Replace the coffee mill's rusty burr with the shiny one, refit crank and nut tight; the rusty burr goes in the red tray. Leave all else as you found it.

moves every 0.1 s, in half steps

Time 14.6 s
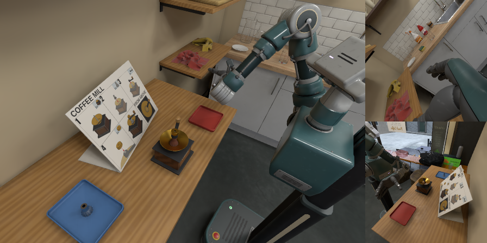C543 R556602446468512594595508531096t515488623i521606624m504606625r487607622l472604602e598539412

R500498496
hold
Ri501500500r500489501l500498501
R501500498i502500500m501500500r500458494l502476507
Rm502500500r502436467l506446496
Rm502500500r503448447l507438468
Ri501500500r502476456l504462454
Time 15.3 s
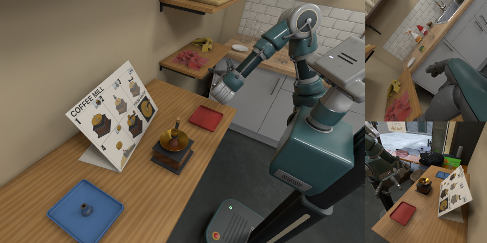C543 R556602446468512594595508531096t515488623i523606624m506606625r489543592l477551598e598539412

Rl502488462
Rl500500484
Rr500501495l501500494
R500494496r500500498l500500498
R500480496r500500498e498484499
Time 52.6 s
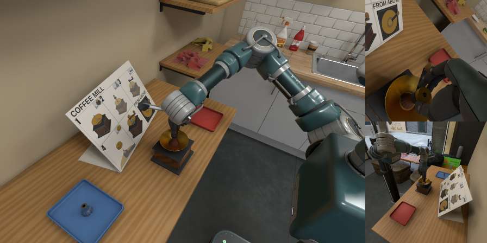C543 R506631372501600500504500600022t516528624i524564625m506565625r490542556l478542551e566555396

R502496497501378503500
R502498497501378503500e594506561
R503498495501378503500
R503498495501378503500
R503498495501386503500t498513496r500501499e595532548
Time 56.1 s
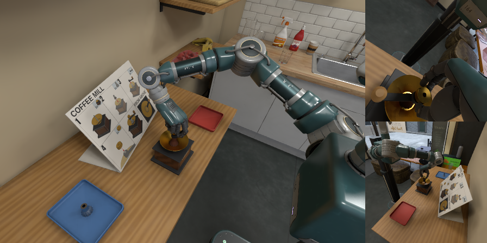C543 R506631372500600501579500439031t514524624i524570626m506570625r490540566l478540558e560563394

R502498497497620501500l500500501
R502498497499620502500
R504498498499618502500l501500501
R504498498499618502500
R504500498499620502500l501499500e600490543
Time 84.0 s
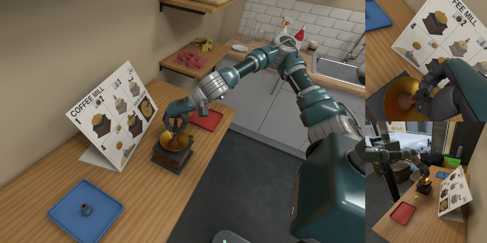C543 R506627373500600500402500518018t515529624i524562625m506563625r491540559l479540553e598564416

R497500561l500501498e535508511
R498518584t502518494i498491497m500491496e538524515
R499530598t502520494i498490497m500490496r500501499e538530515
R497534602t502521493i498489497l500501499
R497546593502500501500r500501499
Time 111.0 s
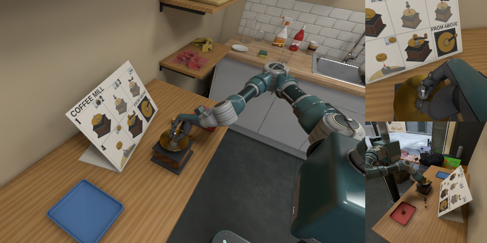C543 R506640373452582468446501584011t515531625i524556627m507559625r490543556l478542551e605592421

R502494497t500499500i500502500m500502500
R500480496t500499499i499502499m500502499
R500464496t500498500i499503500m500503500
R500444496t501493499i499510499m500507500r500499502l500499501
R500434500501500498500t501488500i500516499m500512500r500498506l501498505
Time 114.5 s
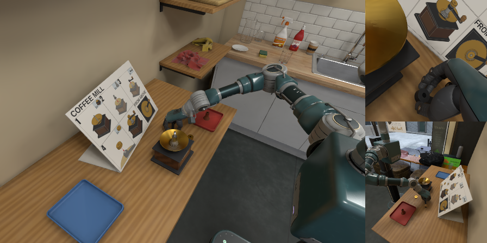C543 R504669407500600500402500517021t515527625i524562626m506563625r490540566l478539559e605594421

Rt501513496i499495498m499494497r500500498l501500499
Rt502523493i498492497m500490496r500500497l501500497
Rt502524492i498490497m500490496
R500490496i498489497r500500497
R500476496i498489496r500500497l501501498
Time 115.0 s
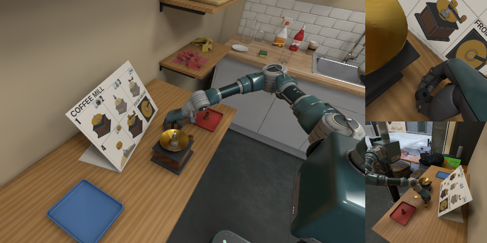C543 R504668407500600500402500517017t515530624i524562626m506562625r490540562l479539556e605594421

R499452497502500501500t502521493m500489496l501501498
R501432498r500500497l500501498
R502412497503498499500
R501398494m499489495r500500497l500500498
R500390488504496500500
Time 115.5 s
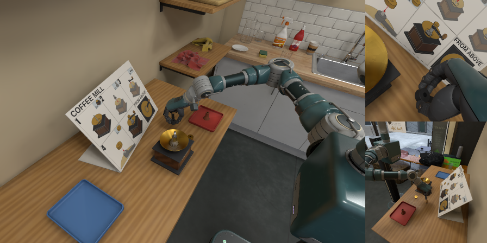C543 R504648407500600501401500517017t514530624i524562625m506562626r491540558l479540553e608588421

R500390479505496499500t503521493r499501498l500501498e504454498
R501400459505496499500
R502416432505496499500
R503442407505496499500t504521493r500501499l500501499
R502462395505496499500
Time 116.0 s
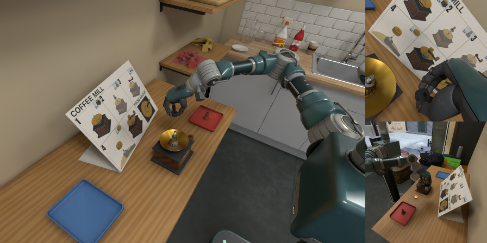C543 R505628393501600506401500513017t515530624i524562625m506562625r490541557l478542551e606578420

R503480394505496499500
R502486400505498499500r500502499
R502490416505498499500
R502494436
R501496462
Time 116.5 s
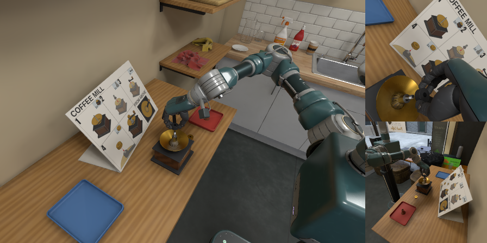C543 R505625373501599510401500511017t516530624i524562625m506561625r490543556l478542551e596574418

R502498480500498500500
hold
hold
R501498498
hold
R501502498502500501500
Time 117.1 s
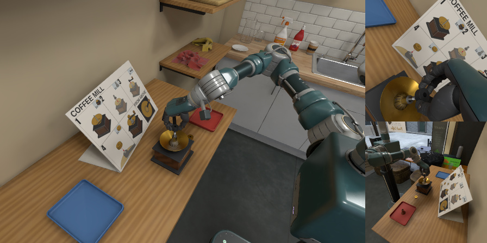C543 R506625372501599510401500510017t516530624i524562625m506561625r490543556l478542551e595573417

R502506497503500502500
R504508498t501521493
R504508498503500502500
R504508498505500503500e501494498
R502508497e502498501
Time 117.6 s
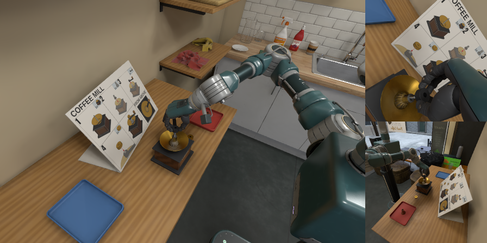C543 R506627372499599513401498510017t515530624i524562625m506562625r490543556l478542551e595574417

R502506497503500502500
R501510498
R501510498
R499510497
R500510496t503521493i498490497m500489494
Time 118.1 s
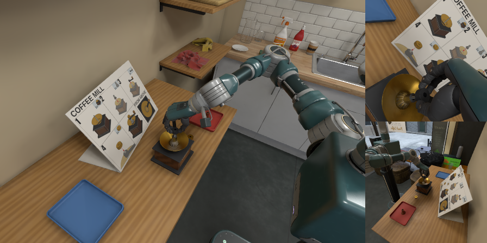C543 R506630372499599514401497510017t515530624i524562625m506562625r490543556l478542551e594574417

R502510497
R502510497
R501510498
R502510497
R502498497
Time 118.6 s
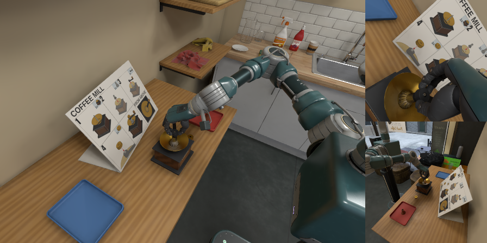C543 R506633372499599514401497510017t516530624i524562625m507562625r490543556l478542551e594576418

hold
hold
hold
hold
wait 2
R499500497
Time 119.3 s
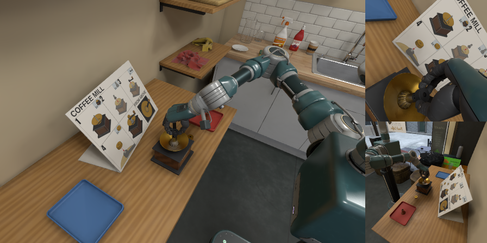C543 R506632372499599514401497510017t516530624i524562625m507562625r490543556l478542551e594576418

R498502496
R498504496
R498504496
hold
R499502497
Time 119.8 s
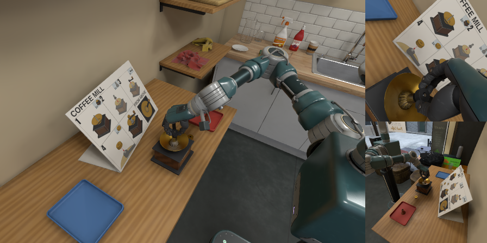C543 R506633372499599514401497510017t516529624i524562625m507561625r490543556l478542551e594576418

R500502496
R500504496
R502502497
R501502498
R501502498
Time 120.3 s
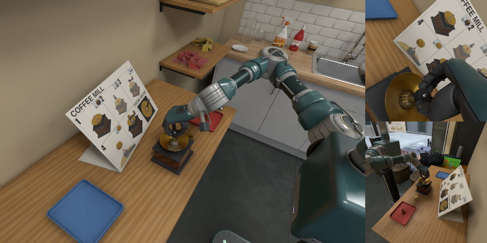C543 R506634372499599514401497510017t516529624i524562625m507561625r490543556l478542551e594577418

R502502497
R502502497
R502504497
R499504497
R499502497
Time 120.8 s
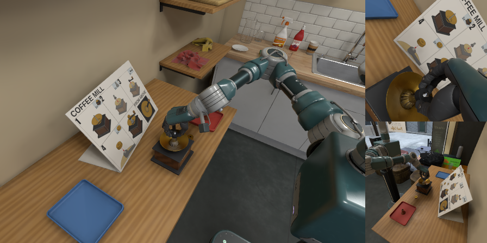C543 R506635372499599514401497510017t516529624i524562625m507561625r490543556l478542551e594577418

R500502496
R500502496
R500504496
Rt501521493m499489495
R502502497
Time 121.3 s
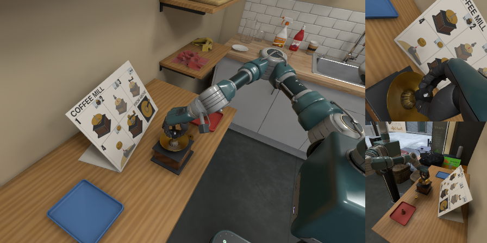C543 R506635372499599514401497510017t515530624i524562625m506561625r490543556l478542551e593577418

hold
R501502498
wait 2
Rt501514496i499493498m500492497
R501500498t500503499i500498499m500498499
R501498498t500499500i500501500m500501500
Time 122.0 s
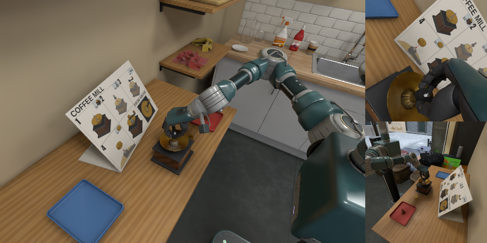C543 R506635372499599514401497510018t515529624i524562625m506562625r490543556l478542551e593578418

R501494498t500499500i500502500m500501500
R499470497t500499500i500502500m500502500
R500444496t500498500i500503500m500502500
R502420497500500500500t500494500i500507500m500508500r500499502l500499501
R509418505498502499500t500491500i500510500m500511500r500496503l500500503
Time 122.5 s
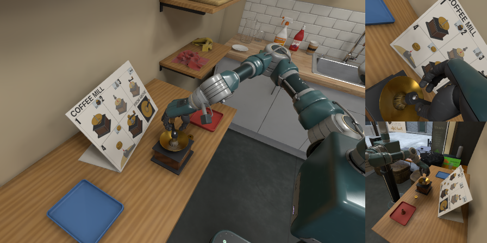C543 R506624372499599514401497510029t515524624i524569625m506568625r490543557l478542551e594573417

R529436538496502500500t500493500r500499505l500499503
R552466569494502499500r500499504l501498506
R570490591491502499500r500501505
R570506591493502500500r500499505l500500503e616530511
R563532583494502499500r500499504l500500502
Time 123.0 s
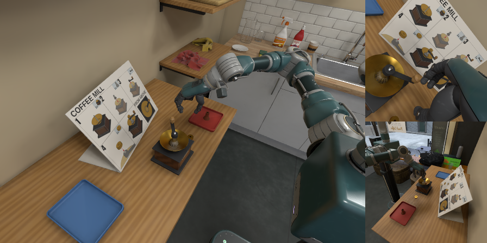C543 R519619391499600508401498513041t514518624i524575625m506575625r490540564l478540558e616576421

R551560568494502499500r500500502
R536590546494502499500r500500501
R520606525496502500500
R507616508497502498500l501499501
R502616501497502498500
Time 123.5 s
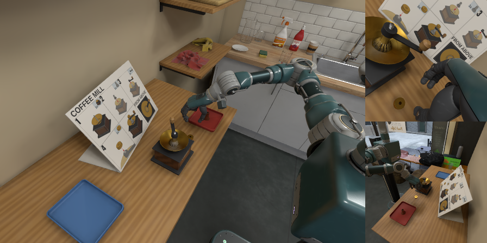C543 R526640400500600503401500514041t514518624i524575625m506575625r490540566l479539559e629586421

R501610498497502501500e490526501
R504598498497502501500e492520502
R502574497
R501552498
R501526498
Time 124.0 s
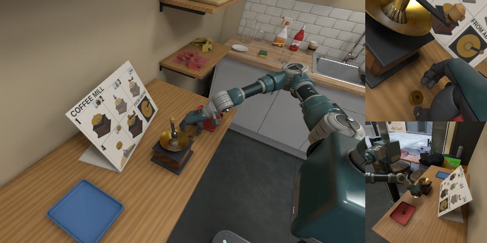C543 R526662400501600501401501515041t515518624i524575625m506575625r490540566l479539560e626591421

R502510497
hold
hold
R499498497
hold
hold
R499498497
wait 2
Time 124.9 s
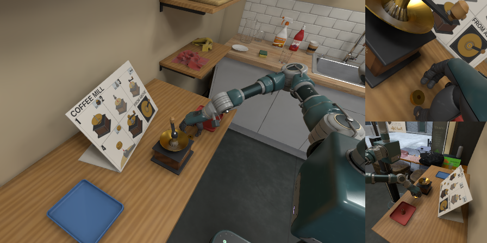C543 R526664400501600501401501515041t515518624i524575625m506575625r490540566l479539560e625591421

R501506498t500505500i499496500m500495500
R501514498
R501520498i500496500m500495500
R500520496t500504500i500496500m500495500
R500514496i500496500m500495500
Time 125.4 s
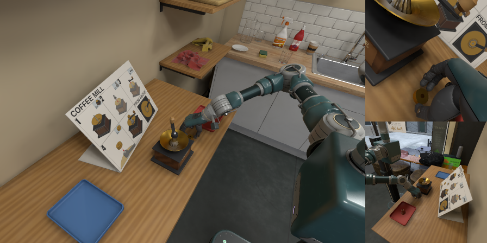C543 R525668400501600501401501515030t515524624i524569625m506568625r490540566l479539560e625592421

R502510497t500503500i500496500m500495500
R501504498t500504500i500496500m500495500
Rt500504500i500496500m500499500
Rt500499500i500496500m500501500
Rt501504499i500499500m500498499
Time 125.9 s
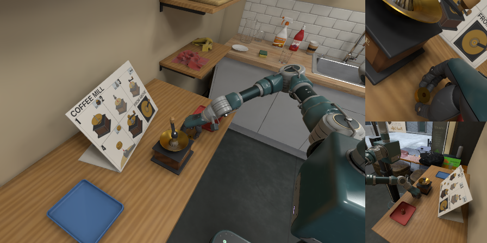C543 R526668400501600501401501515025t515525625i524565626m506566626r490540566l479539560e624593421

Rt501509498i499497499m500494498r500500498l500501498
Rt501512498r500500497l500500497
Rt501510498i499496499l501500497
Rt501511498i499495499m500495499r500500497l501500497
Rm500494498r500500497
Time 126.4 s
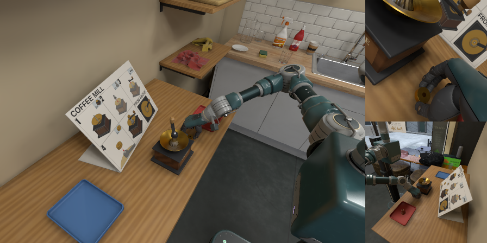C543 R526668400501600501401501515023t515527624i523565625m506564625r490540563l479539556e624593421

Rl500500498
R502500497t501511497r500500497l500500498
Rl500500498
Rt501512497r500501497l500501498
Ri500494498l500501498
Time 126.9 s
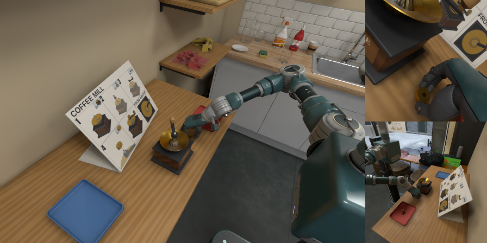C543 R526668400501600501401500515022t515527624i523565626m506564625r491540558l479540553e625593421

hold
R499490497m500493498r499501499l500501499
R499476497t501513497r499501499
R499452497500498500500l500501499
R502430497m499493497r500501499
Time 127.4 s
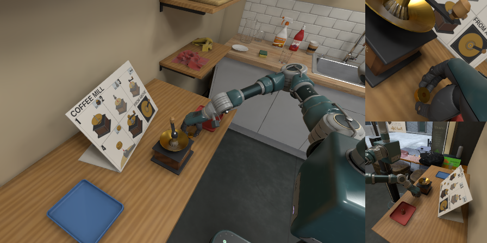C543 R526664400501600501401501515022t515527624i524565625m507564626r490541557l478541551e625592421

R500406496500496500500t501514496
R500390496500494500500r500502499
R497382494500492500500i498494498e515464497
R495382488500490500500
R483390474500488500500
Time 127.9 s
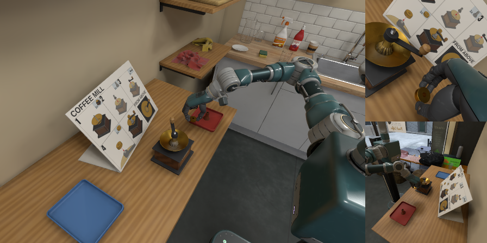C543 R525638399500600501400500509022t515527624i523565625m506564625r490543556l478541551e629584421

R467406453500488500500
R449432429500486500500
R437462413501486498500
R435486408501488498500e406468495
R438496411500490500500
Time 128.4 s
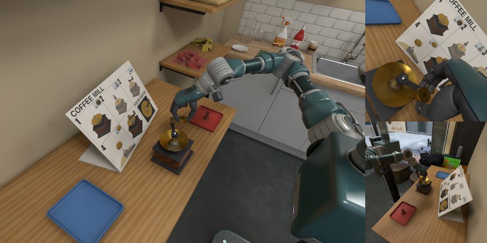C543 R511623380501600501400501497022t515527624i523565625m506564625r490543556l478541551e611576421

R450502430500492500500
R468514452500492500500
R484516475
R495510488
R500502496499500502500
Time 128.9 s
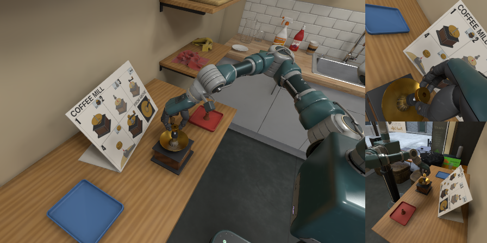C543 R505626372501600501400501493022t515527624i523565625m506564625r490543556l478541551e599575419

hold
hold
hold
R501502498502500501500
R504506498503500502500
R504510498504500500500t500514496
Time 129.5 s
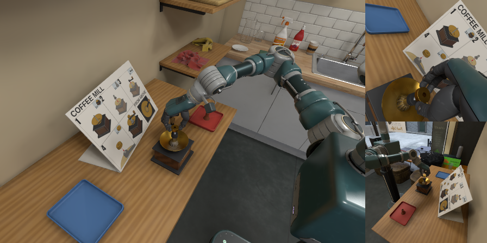C543 R506627372500600502400500493022t515527624i523565625m506564625r490543556l478541551e600575419

R505510496504500500500
R502508497
R502508497
R501508498
R501508498
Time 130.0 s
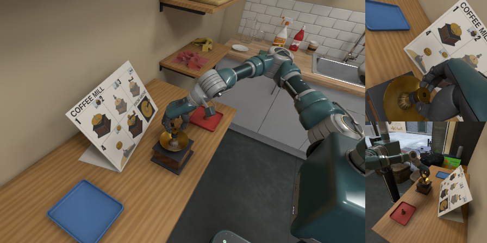C543 R506629372500600504400500493022t514527624i523565625m506564625r490543556l478541551e599576419

R502508497
R500508496
hold
R502502497
hold
hold
